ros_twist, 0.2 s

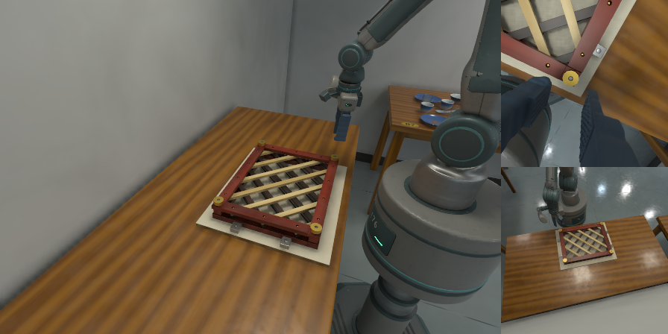R 242 -257 163, -3 -9 -100, -20 -98 9, 39. Base. Camera 571 570 576, -3 -83 -56, -100 3 2

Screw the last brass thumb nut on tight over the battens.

finished: true
